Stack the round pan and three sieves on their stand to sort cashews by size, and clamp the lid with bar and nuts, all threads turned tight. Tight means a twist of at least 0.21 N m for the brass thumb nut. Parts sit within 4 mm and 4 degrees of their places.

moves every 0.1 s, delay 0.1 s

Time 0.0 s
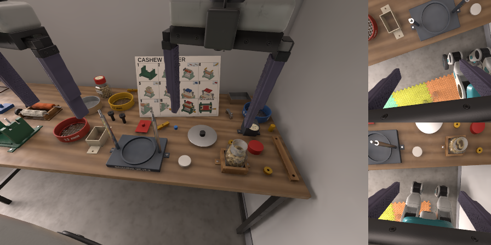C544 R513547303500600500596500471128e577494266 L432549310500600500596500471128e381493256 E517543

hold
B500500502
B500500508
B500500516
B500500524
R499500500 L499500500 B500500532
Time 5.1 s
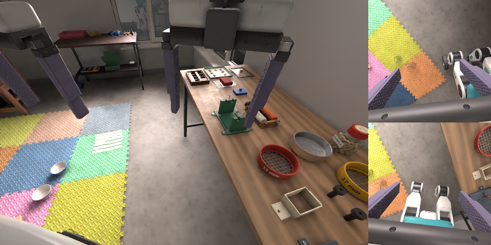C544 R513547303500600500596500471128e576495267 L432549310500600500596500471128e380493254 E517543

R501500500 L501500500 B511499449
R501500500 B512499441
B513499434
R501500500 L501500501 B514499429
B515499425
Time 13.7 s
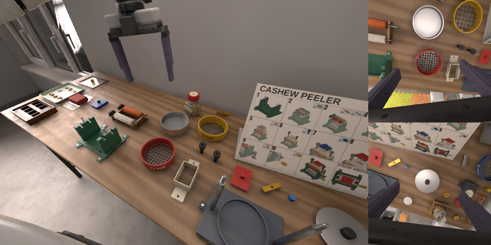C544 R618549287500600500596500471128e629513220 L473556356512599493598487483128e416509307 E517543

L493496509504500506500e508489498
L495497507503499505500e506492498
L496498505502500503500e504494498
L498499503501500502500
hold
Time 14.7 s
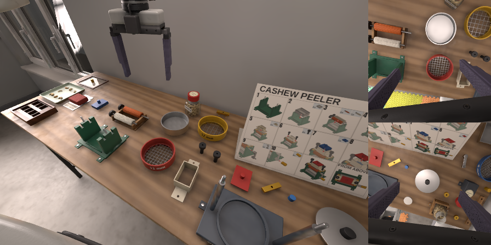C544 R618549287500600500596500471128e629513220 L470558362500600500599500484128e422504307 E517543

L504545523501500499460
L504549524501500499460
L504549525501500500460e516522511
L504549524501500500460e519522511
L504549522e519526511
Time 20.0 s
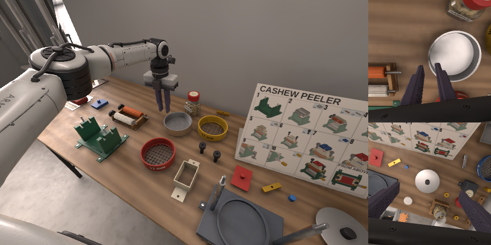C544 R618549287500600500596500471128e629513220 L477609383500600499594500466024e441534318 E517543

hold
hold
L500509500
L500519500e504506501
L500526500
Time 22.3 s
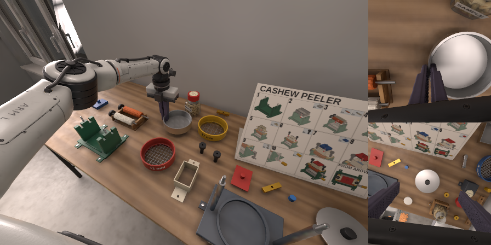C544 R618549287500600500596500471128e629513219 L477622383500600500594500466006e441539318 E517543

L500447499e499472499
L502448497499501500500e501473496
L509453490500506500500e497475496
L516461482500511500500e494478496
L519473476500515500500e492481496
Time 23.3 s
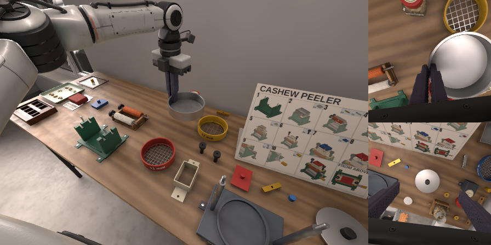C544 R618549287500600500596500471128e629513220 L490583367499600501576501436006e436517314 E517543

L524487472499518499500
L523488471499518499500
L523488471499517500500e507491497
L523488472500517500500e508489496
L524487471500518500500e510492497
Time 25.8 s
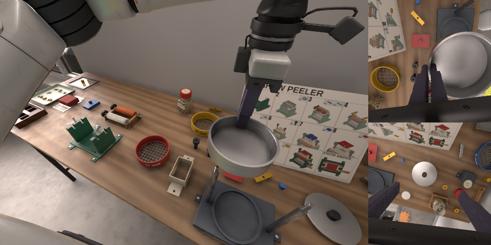C544 R618549287500600499596500471128e629513219 L535563313501600499471500404006e460504307 E517543

B475501457
B485501474
hold
R499501503 L499500503
hold
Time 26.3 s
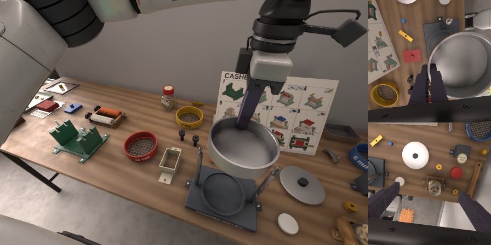C544 R618549286500600500596500471128e629513219 L535563313500600500471500404006e461504308 E517543

R500500500
hold
hold
hold
L504499498500504500500
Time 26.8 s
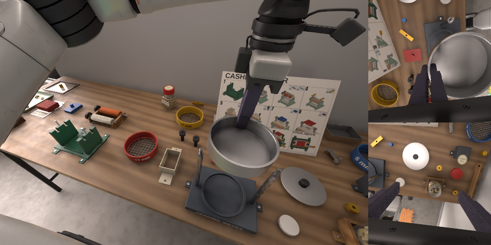C544 R618549287500600500596500471128e629513220 L535563313500600500471500404006e460504307 E517543

L508499496500509500500
L510500496499510500500
L509500496499509500500
L505499498500505500500
L501499499500502500500
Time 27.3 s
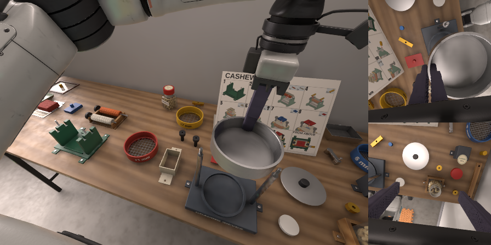C544 R618549287500600500596500471128e629513220 L539563311500600500457500410006e464506307 E517543

hold
L500500500
L500502500
L500512499
L500525499
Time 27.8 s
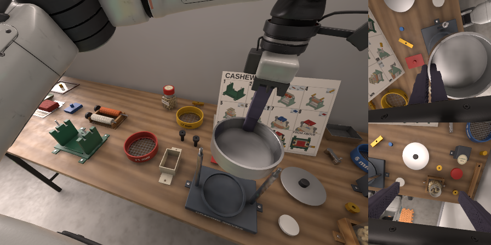C544 R618549287500600500596500471128e629513220 L539564311500600500457500410006e464506307 E517543

L500537500e498514507
L499546500e498517508
L499549500e499521508
L500550500e502523507
L500550500
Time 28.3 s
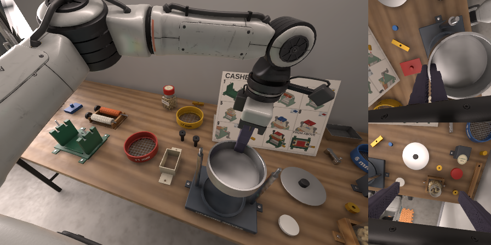C544 R618549287500600500596500471128e629513220 L539587311500600500457500410006e464514311 E517543

L500549499
L500547499
L500543499e505520502
L500533500
L500523500
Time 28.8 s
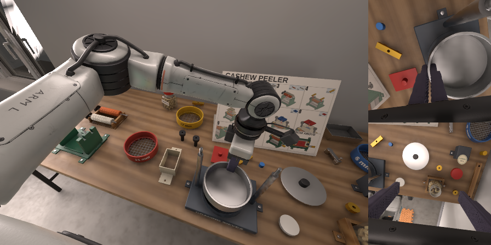C544 R618549287500600500596500471128e629513220 L539613311500600500457500410006e465527313 E517543

L500516500
L499512500
L500506500
hold
hold
hold
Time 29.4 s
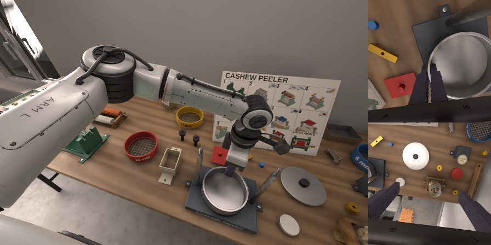C544 R618548287500600500596500471128e629513220 L539619311500600500457500410006e466532314 E517543

L500502499500500500518
hold
hold
hold
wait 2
R502501500500503500460 L500492501
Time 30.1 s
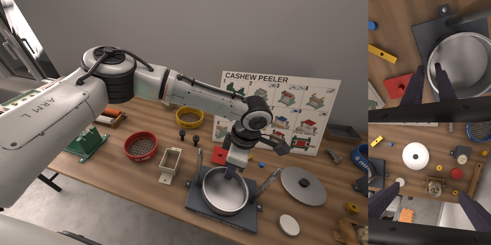C544 R618548287500600500596500471128e629513220 L539620311500600500457500410024e466532314 E517543

R505502501500507500460 L500480501
R508504501500511500460 L500466500
R511506502500515500500 L500456500e495476498
R513507502500518500460 L496452501e491474498
R513506502500519500460 L488455503e486475499
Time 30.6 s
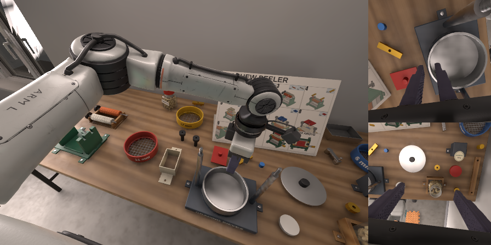C544 R620550287500600500591500459107e630514219 L539609311500600500456500410024e465525313 E517543

R513506502500519500460 L476464507e476479501
R512506502500518500466 L463474511
R512507502500518500500 L455481514
R513507502500518499500 L452483515
R513507502500518499500 L452483514e453493499
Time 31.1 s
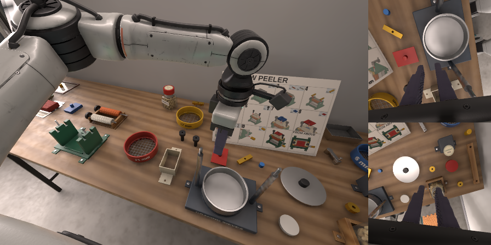C544 R628554288499600500569500428024e630515219 L524589316500600500457500410024e448516314 E517543

R513506502500518500500 L452483514e454492495
R513506502500518500500 L452483514
R513507502501518499500 L452484514
R513507502501518499500 L453483515
R513506501500519500500 L453483514e461500487
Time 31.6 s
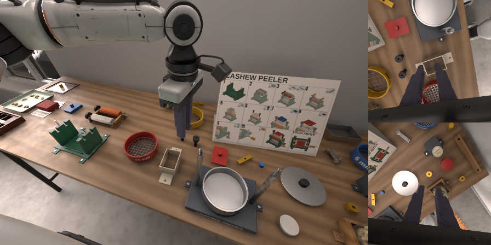C544 R635557289500600500543500410024e630516219 L500580322501600500457500410024e423514311 E517543

R513506502500519500500 L453483514e463499485
R513507502500518500500 L452483514e466501484
R513507502500518500500 L452483514e468503483
R513506502500518500500 L453483514e471504483
R511505502500515499500 L453483515e474505484
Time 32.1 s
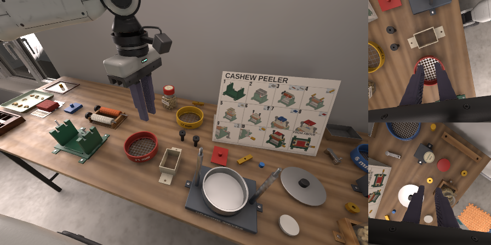C544 R643561290499600500506500400024e631517220 L471570331501600500456500410024e402515303 E517543

R508505501500512499500 L453483515e477504484
R505503501500508500500 L453483514e480504485
L454484514e483503486
L459485512
R500500500 L468489509
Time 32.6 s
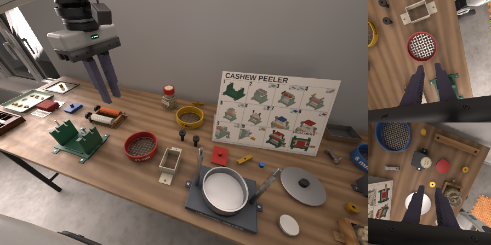C544 R646563291500600500486500401024e630518221 L445561338501600500456500410024e390517294 E517543

L480493506
L492497503
L498499501
hold
hold
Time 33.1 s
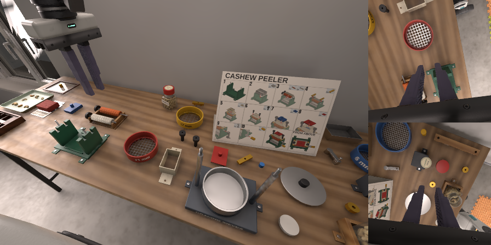C544 R646563291500600500487500401024e630518221 L436557341500600500457500410024e387518291 E517543

B505500500
B517500500
B532500500
B544500501
B546500501
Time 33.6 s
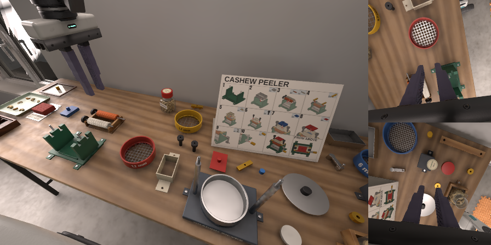C544 R647563291500600500487500401024e631518222 L436557341500600500456500410024e387518292 E517543

B538500500
B523500500
hold
hold
hold
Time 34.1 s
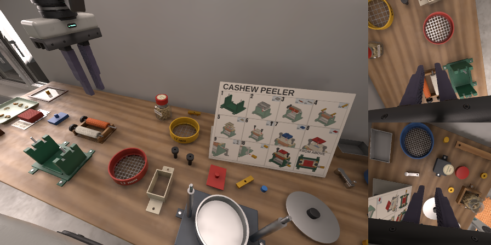C544 R646564291500600499487499401024e630518221 L436557341500600499457499410024e387518291 E517543

hold
hold
hold
hold
R507510501500504500500
R514521503500508500500
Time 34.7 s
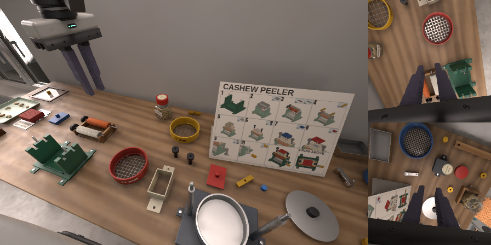C544 R646563291500600500487500401024e631518221 L436557341500600500457500410024e387518291 E517543

R521530505500511500500
R525535506500514500500
R526538506500515500500
R526539507500516499500
R525539506501516499500
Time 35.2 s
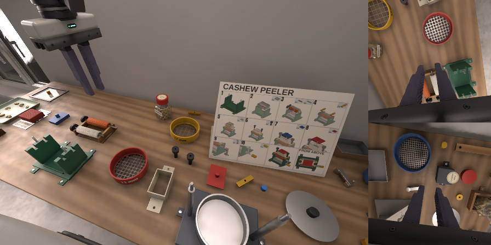C544 R658579294499600499465499406024e631523225 L436557341500600500457500410024e387518291 E517543

R523538505501516499500
R516535503500516500500
R509533502500516500500
R504530502501515499500
R501527500501515499500
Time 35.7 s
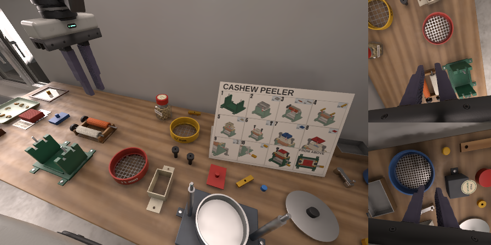C544 R668600296499600499439499421024e630531232 L436557341500600500457500410024e387518291 E517543

R500522500500512500500
R500516500500509500500
R500508501
hold
R500499500500500500500
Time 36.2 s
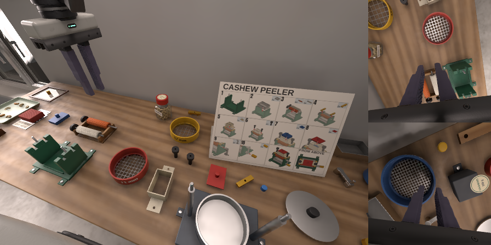C544 R668610296500600500424500435024e630535232 L436557341500600500457500410024e387518291 E517543

hold
R499501500
R496509498
R494518495e503503494
R495524495e502505495
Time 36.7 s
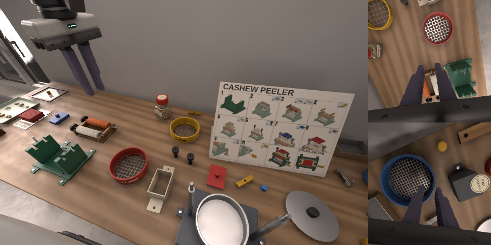C544 R667612296500600500424500435024e631535231 L436557341500600500457500410024e387518291 E517543

R497527497e501508499
R498525499
R499519501
R500511500
hold
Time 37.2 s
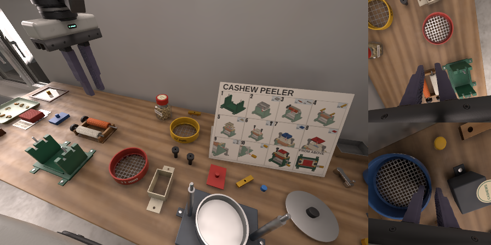C544 R666624294500600500424500435024e631539230 L436557341500600500457500410024e387518291 E517543

hold
R500499500500500500476
R500500500
hold
hold
hold
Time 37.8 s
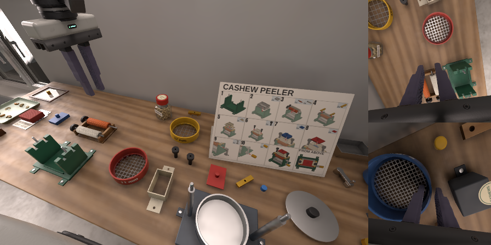C544 R666625294500600500424500435018e631540231 L436557341500600500457500410024e387518291 E517543

hold
hold
hold
R500485500500500500500
R500469500
R500456501
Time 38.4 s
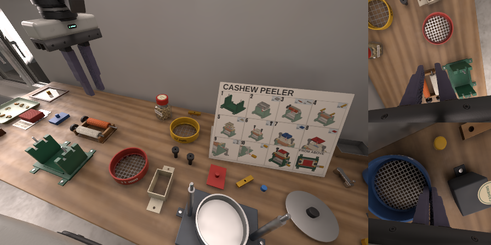C544 R665623294500600500424500435004e631539230 L436557341500600500457500410024e387518291 E517543

R499448500
R498444500500501500500
R494446500500503500500
R481457499499508500500
R467469499499513500500e501487487
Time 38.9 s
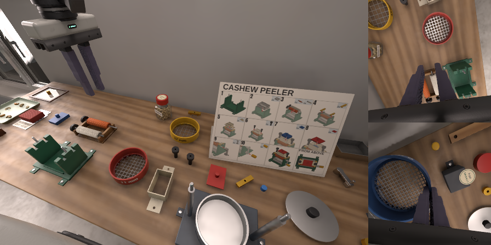C544 R664596294500600500423500436004e631529227 L436557341500600500457500410024e387518291 E517543

R458480499500517500500e502489484
R455487499500518500500
R454490499500519501500
R454491500500519501500
R454490499500519501500
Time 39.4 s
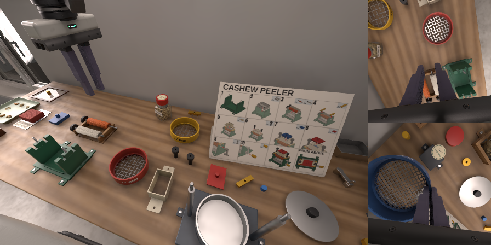C544 R643585294501600500407500463004e632524220 L436557341500600500457500410024e387518291 E517543

R454490499500519500500
R455490499500519500500
R455490500500519501500e497491504
R454490500500519501500e496489507
R454490499500519500500e495488509
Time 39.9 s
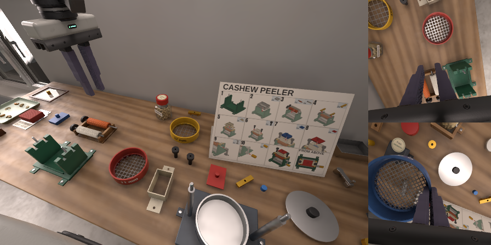C544 R618579293500600500400500498004e632521220 L436557341500600500457500410024e387518291 E517543

R455490499500519500500
R455490499500519500500
R455490500500519501500
R455490500500519501500
R455490499500519500500
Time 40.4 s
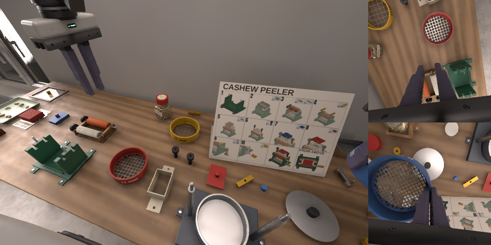C544 R593574292500600500406500533004e628515227 L436557341500600500457500410024e387518291 E517543

R455490499500519500500e485481519
R454490499500519500500e483479519
R455490499500519500500e481480520
R455490499500519500500e479480520
R455490499500518501500e477480520
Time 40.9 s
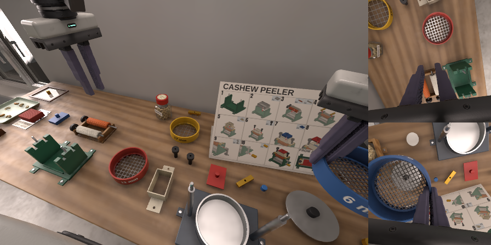C544 R568568292501600500423500564004e620505237 L436557341500600500457500410024e387518291 E517543

R454492499500518501500
R455494499500519500500
R455495500500519500500
R455495500500519500500
R456496499500519500500
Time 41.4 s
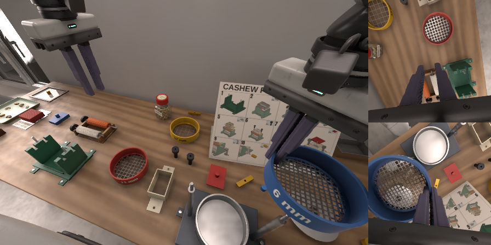C544 R543565291500600500450500587004e605494248 L436557341500600500457500410024e387518291 E517543

R457497499500518501500
R464498499500514501500
R474498499500511500500
R487498499
R496499500
